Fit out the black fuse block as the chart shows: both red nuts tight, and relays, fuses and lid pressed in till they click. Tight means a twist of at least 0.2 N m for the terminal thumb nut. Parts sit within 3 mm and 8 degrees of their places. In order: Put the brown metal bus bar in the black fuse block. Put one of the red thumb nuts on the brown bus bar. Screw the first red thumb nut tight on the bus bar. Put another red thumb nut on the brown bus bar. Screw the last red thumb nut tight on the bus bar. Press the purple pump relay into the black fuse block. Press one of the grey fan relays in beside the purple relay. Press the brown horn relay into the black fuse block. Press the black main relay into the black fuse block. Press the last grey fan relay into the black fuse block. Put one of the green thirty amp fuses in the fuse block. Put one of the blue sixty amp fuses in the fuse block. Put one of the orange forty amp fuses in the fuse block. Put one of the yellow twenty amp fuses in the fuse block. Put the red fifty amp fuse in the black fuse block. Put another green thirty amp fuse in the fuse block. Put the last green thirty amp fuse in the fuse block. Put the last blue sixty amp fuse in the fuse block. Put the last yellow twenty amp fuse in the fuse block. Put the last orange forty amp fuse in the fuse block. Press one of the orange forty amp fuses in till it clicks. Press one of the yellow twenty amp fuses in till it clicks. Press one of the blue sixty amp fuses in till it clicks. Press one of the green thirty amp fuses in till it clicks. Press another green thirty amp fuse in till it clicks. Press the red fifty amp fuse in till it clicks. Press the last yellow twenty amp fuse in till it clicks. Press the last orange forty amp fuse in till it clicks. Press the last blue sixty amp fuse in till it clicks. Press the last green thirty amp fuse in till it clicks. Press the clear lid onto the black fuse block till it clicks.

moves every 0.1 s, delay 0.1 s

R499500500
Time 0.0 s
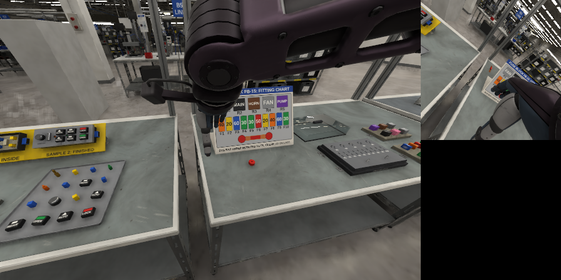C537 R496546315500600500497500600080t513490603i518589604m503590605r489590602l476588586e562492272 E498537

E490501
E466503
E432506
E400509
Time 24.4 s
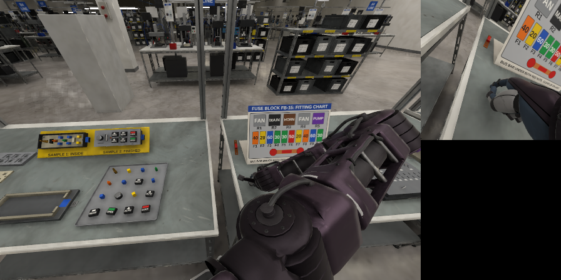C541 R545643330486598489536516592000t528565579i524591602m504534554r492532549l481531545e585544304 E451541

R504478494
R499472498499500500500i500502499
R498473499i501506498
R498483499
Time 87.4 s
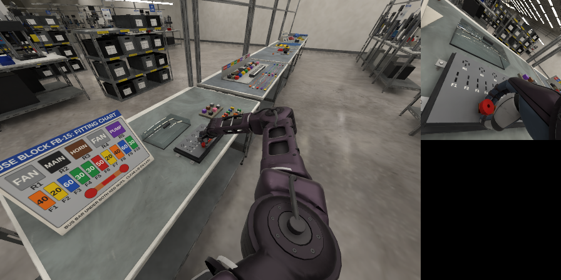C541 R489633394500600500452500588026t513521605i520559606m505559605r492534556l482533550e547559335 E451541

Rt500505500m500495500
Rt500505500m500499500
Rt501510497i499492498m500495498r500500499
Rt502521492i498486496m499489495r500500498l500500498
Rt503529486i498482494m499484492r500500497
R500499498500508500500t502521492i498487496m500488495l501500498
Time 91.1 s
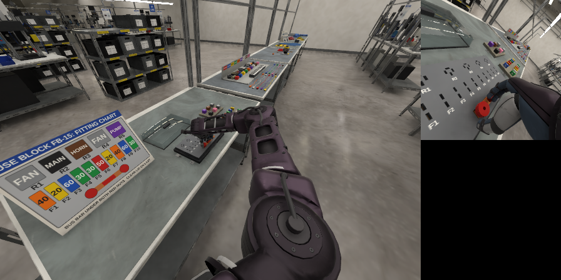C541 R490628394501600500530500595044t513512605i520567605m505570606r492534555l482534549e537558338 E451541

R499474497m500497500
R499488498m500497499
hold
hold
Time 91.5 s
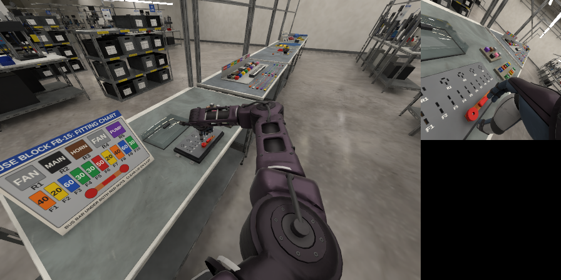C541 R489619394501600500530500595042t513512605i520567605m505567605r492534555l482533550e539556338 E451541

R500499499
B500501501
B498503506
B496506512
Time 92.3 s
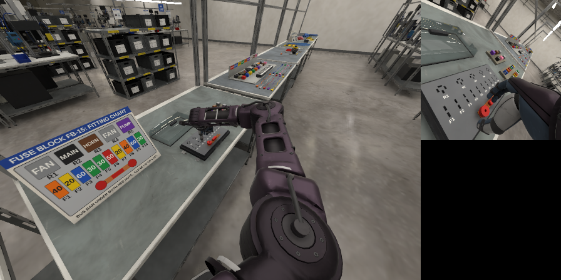C541 R489619394501600500530500595042t513512605i520567605m505567605r492534555l482533550e537556337 E451541

B484522542
B482524547
B480527552
B478530557
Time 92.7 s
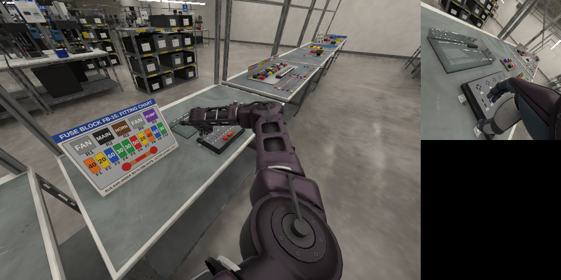C541 R489619394501600500530500595042t513512605i520567605m505567605r492534555l482533550e536556336 E451541

B476531561
B474533566
R501499498 B473535569
B472537571
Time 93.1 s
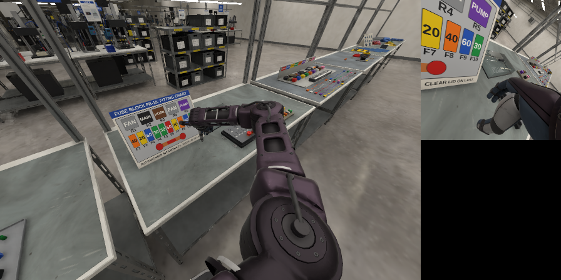C541 R489619394501600500530500595042t513512605i520567605m505567605r492534555l482533550e536556335 E451541

B471538575
B470539577
B468540580
B467542582
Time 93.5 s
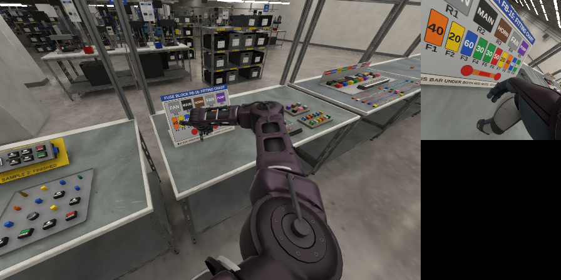C541 R490619394501600499530500595042t513512605i520567605m505567605r492534555l482533550e535556335 E451541

B468542582
B467543584
B466542584
B466542584
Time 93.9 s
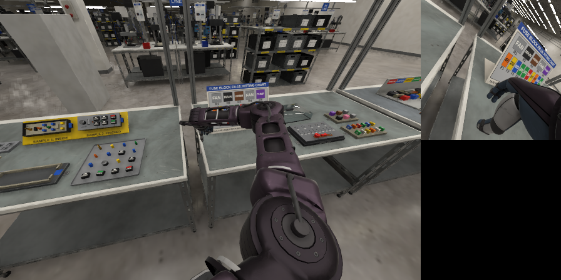C541 R490619394501600500530500595042t513512605i520567605m505567605r492534555l482533550e535556335 E451541

B467542583
B468541582
B468540581
B469540579
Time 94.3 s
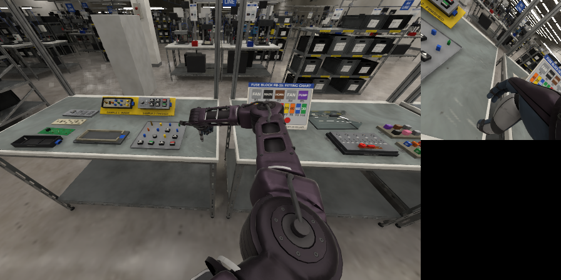C541 R490619394501600500530500595042t513512605i520567605m505567605r492534555l482533550e536556336 E451541

B470539576
B472537572
B473535569
B474534566
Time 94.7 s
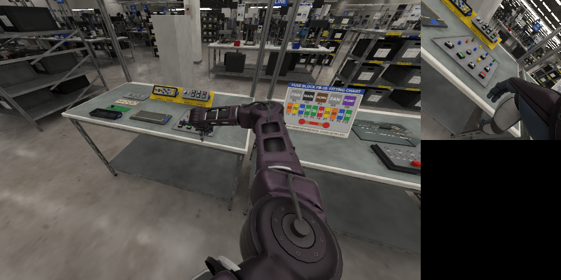C541 R490619394501600500530500595042t513512605i520567605m505567605r492534555l482533550e536556336 E451541

B476531561
B478529557
B480527553
B482525547
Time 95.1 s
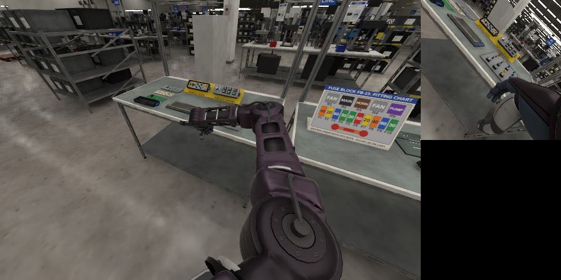C541 R490619394501600500530500595042t513512605i520567605m505567605r492534555l482533550e537556336 E451541

B484521541
B486519537
B489516530
B491513524
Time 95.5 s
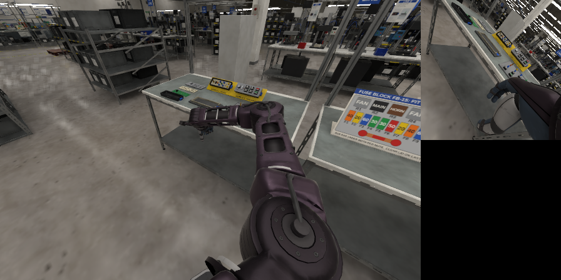C541 R490619394501600500530500595042t513512605i520567605m505567605r492534555l482533550e538556337 E451541

B493510519
B496507513
B498503506
hold
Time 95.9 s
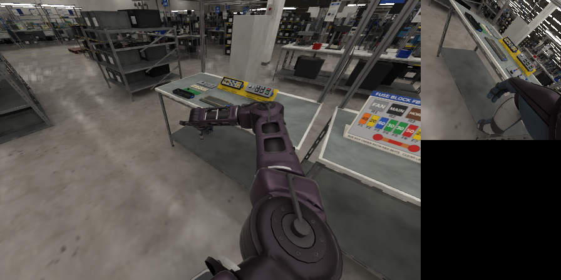C541 R490619394501600500530500595042t513512605i520567605m505567605r492534555l482533550e539556338 E451541

hold
hold
hold
R499499498500499500500
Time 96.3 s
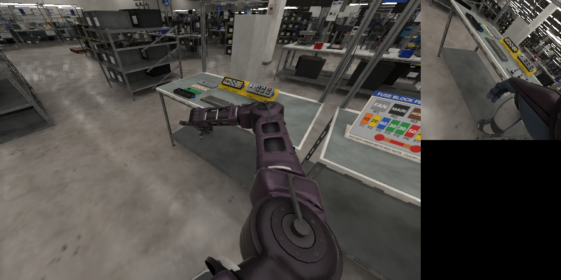C541 R489619394501600500530500595042t513512605i520567605m505567605r492534555l482533550e539556337 E451541

R497499498500495500500
R495499497500489500500
R493499496500485500500
R491499495500482500500
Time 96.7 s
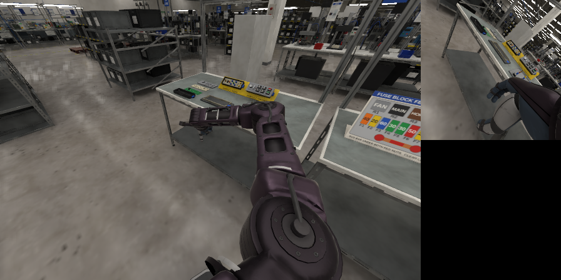C541 R488619393501600500519500598042t513512605i520567605m505567605r492534555l482533550e541556337 E451541

R491499496500482500500
R491499496500481500500
R490498496500481501500
R490498496500481501500
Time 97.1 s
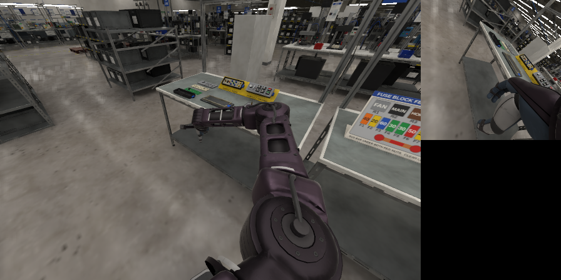C541 R484619392501600500492500600042t513512605i520567605m505567605r492534555l482533550e544556336 E451541

R491499496500481500500
R491499496500482500500
R491499496500482500500
R491499496500482501500
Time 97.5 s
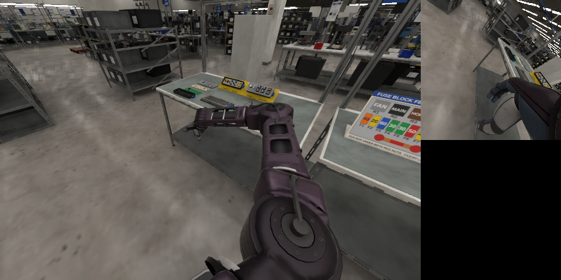C541 R480618391501600500464500593042t513512605i520567605m505567605r492534555l482533550e545556336 E451541

R491499496500482501500
R491499496500482500500e499497501
R491499495500481500500e497496502
R490498495500481500500
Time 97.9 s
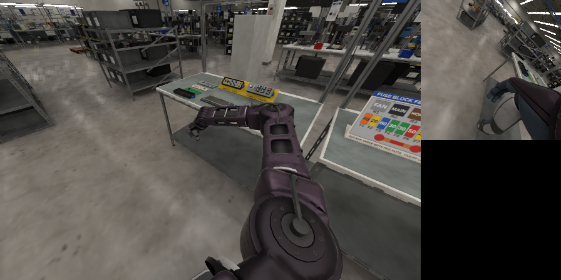C541 R476618390500600500440500580042t513512605i520567605m505567605r492534555l482533550e545556336 E451541

R491498496500481500500
R491499496500481500500
R491499496500482500500
R491499495500482500500
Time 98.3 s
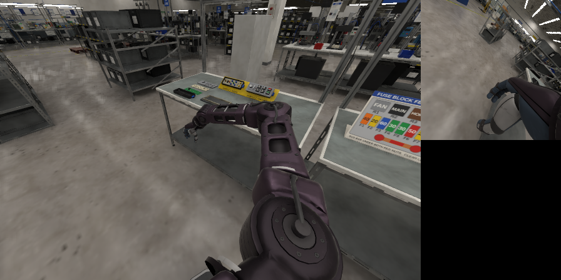C541 R472618388500600500420500561042t513512605i520567605m505567605r492534555l482533550e542556337 E451541

R491499494501481500500
R493499490501481500500
R499498479500482500500
R506498467500483500500
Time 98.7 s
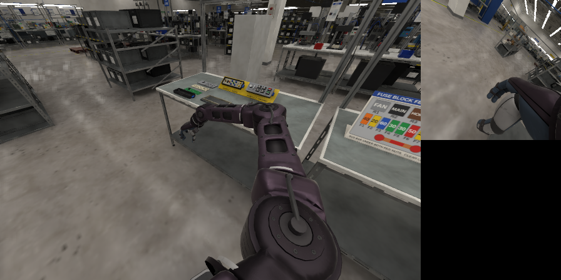C541 R469618385500600500407500537042t513512605i520567605m505567605r492534555l482533550e542558337 E451541

R513498457500488500500
R518497451500493500500
R522497447500496500500
R523498447
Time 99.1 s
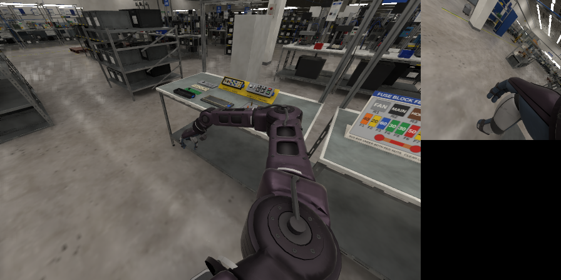C541 R475617367500600501402500521042t513512605i520567605m505567605r492534555l482533550e556557331 E451541

R523498448499500500500
R522498449
R519499456
R514499466
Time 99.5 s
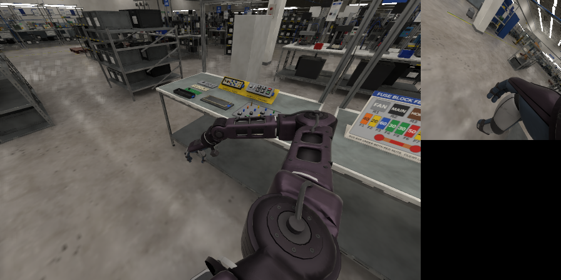C541 R485616346500600501402500521042t513512605i520567605m505567605r492534555l482533550e570556321 E451541

R507499481
R502500493
hold
hold
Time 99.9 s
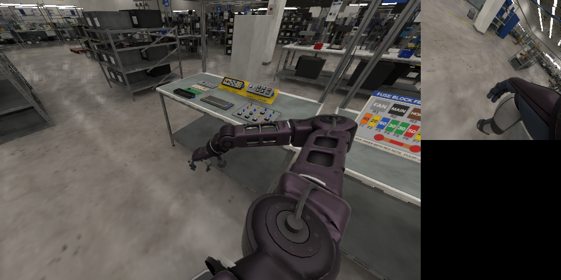C541 R488616339500600500402500521042t513512605i520567605m505567605r492534555l482533550e573556319 E451541

hold
hold
E508499
E532495
E565489
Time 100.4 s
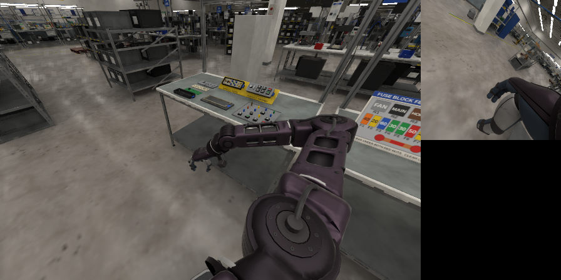C541 R490616339500600500403500523042t513512605i520567605m505567605r492534555l482533550e575556318 E452541

E593484
E607482
E599484
E572488
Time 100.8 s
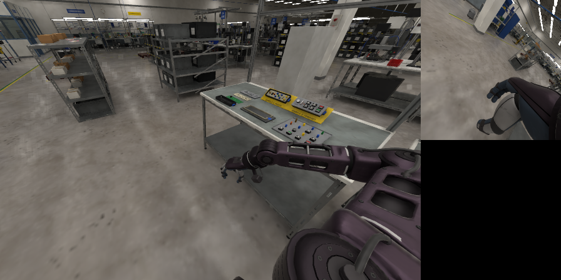C537 R532618333500600500418500558042t513512605i520567605m505567605r492534555l482533550e602557281 E475537

hold
hold
hold
hold
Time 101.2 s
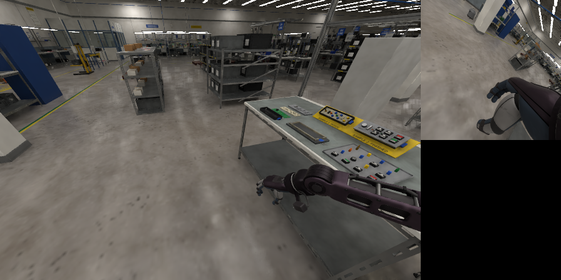C536 R551618325500600500431500572042t513512605i520567605m505567605r492534555l482533550e610558260 E485535

hold
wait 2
B501500500
B505500500
R498500500 B511500500
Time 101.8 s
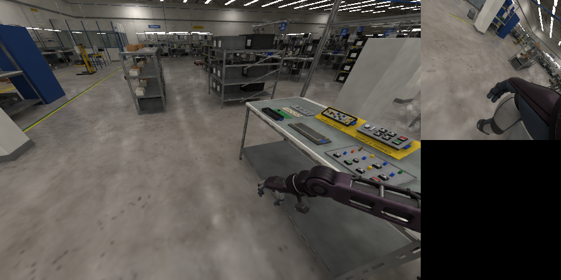C535 R551618325500600500431500572042t513512605i520567605m505567605r492534555l482533550e610558261 E486535

B517500500
B523500501
B528500501
B533500501
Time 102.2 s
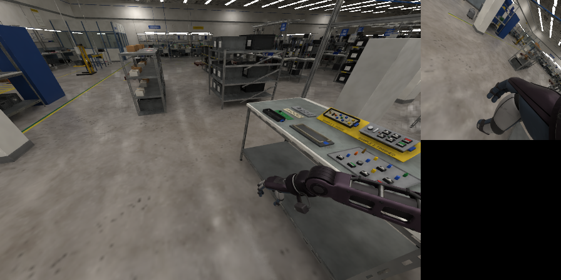C535 R551618325500600500431500572042t513512605i520567605m505567605r492534555l482533550e610558262 E486535

B538500501
B543500501
B548501501
B552501501
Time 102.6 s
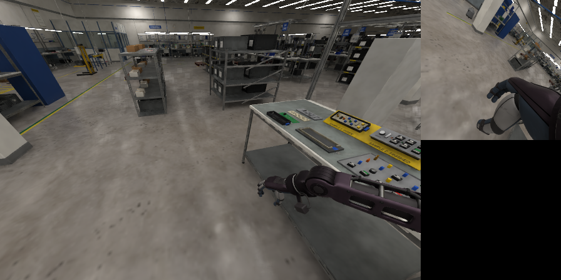C535 R551618325500600500431500572042t513512605i520567605m505567605r492534555l482533550e609558264 E486535

B555500501
B559500501
B562501502
B564501502
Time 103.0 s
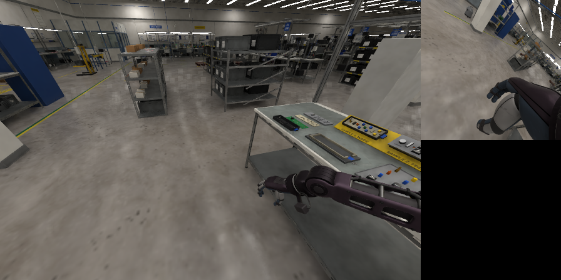C535 R551618325500600500431500572042t513512605i520567605m505567605r492534555l482533550e609558264 E486535

B567500502
B570500501
B571501501
B571501502
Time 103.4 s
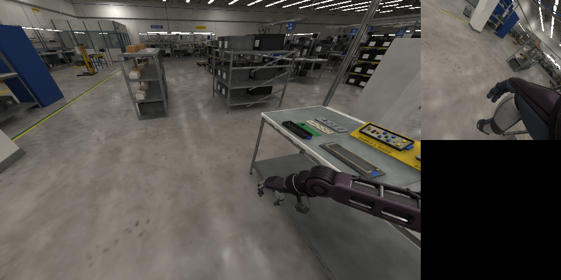C535 R551618325500600500431500572042t513512605i520567605m505567605r492534555l482533550e609558264 E486535

B571500502
B572500502
B571501501
B570501501
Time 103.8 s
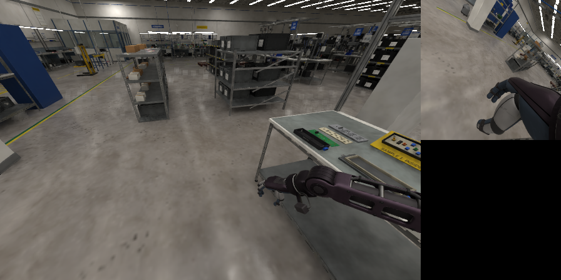C535 R551618325500600500431500572042t513512605i520567605m505567605r492534555l482533550e609558264 E486535

B568500502
B568500502
B565501502
B564501501
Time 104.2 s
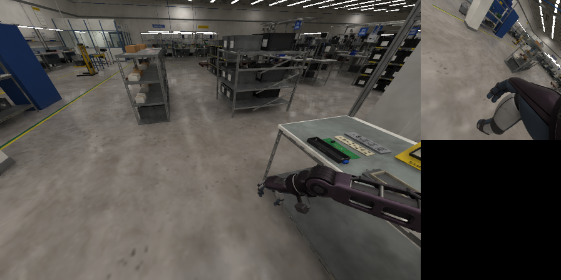C535 R551618325500600500431500572042t513512605i520567605m505567605r492534555l482533550e609558264 E486535

B559500501
B556500501
B551500501
B548501501
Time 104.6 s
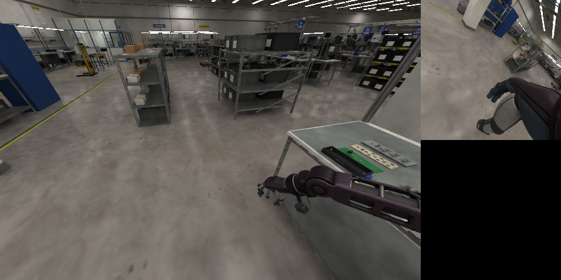C536 R551619324500600500431500572042t513512605i520567605m505567605r492534555l482533550e610558262 E486535

B545501501
B539500501
B535500501
B528500501
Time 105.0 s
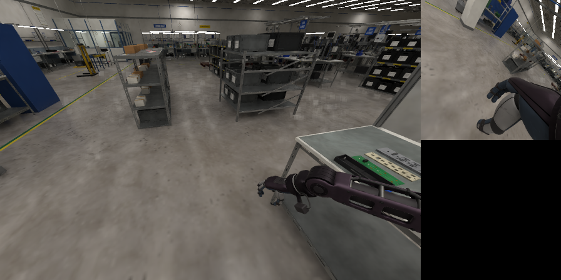C536 R551619324500600500431500572042t513512605i520567605m505567605r492534555l482533550e610558261 E486535

B524500501
B518500500
B513500500
B507500500
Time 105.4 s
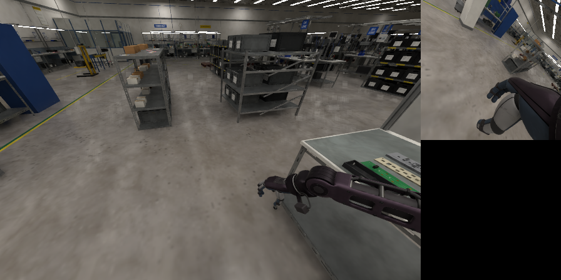C536 R551619324500600500431500572042t513512605i520567605m505567605r492534555l482533550e610558260 E486535

B503500500
B504500500
B510500500
B516500500
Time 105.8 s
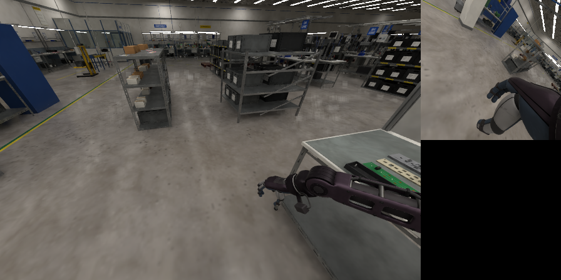C535 R551618325500600500431500572042t513512605i520567605m505567605r492534555l482533550e610558262 E486535

B522500500
B528500499
B533500499
B538500499
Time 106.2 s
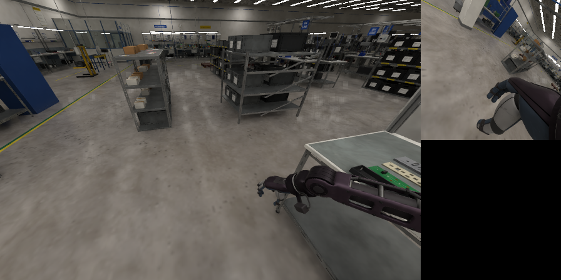C535 R551618325500600500431500572042t513512605i520567605m505567605r492534555l482533550e610558262 E486535

B543500499
B547500499
B551500499
B554500499
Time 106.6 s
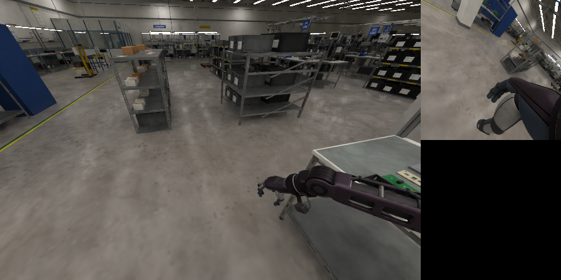C535 R551618325500600500431500572042t513512605i520567605m505567605r492534555l482533550e609558263 E486535

B557500499
B561500499
B564500499
B568500499
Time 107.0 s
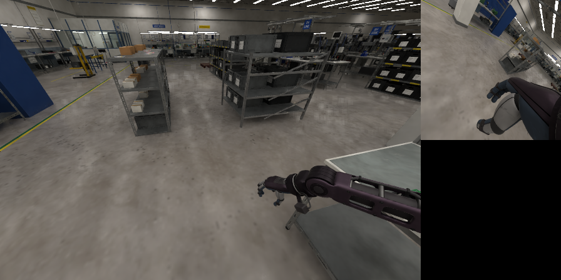C535 R551618325500600500431500572042t513512605i520567605m505567605r492534555l482533550e609558264 E486535

B568500498
B570499498
B571499498
B572500499
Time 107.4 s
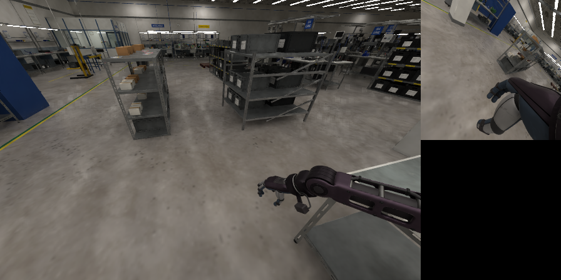C535 R551618325500600500431500572042t513512605i520567605m505567605r492534555l482533550e609558264 E486535

B571500499
B571500499
B571500498
B569500498
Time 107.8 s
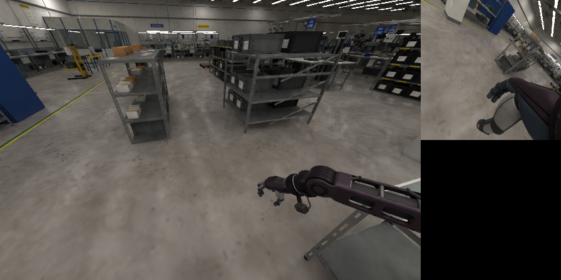C535 R551618324500600500431500572042t513512605i520567605m505567605r492534555l482533550e609558264 E486535

B567499499
B565500499
B563500499
B558500498
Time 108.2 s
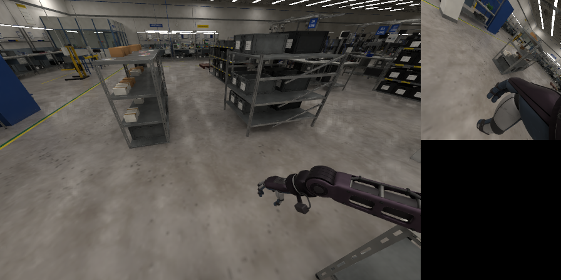C535 R551619324500600500431500572042t513512605i520567605m505567605r492534555l482533550e609558263 E486535

B554500499
B551500499
B548500499
B544500499
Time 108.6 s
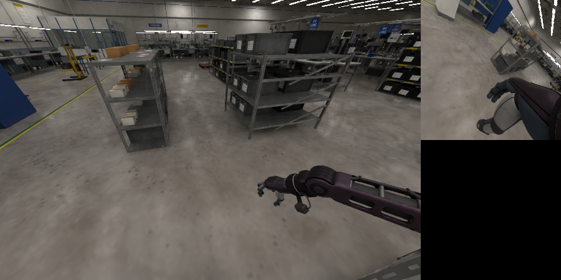C536 R551619324500600500431500572042t513512605i520567605m505567605r492534555l482533550e610558262 E486535

B539500499
B533500499
B527500499
B523500500
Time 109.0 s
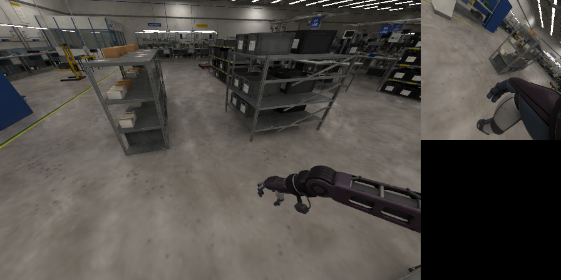C536 R551619324500600500431500572042t513512605i520567605m505567605r492534555l482533550e610558260 E486535

B517499500
B511499500
B506500500
B503501499
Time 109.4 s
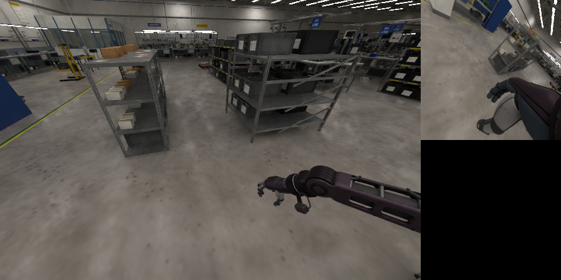C536 R551619324500600500431500572042t513512605i520567605m505567605r492534555l482533550e610558259 E486535

B503500497
B507500495
B511500493
B515500490
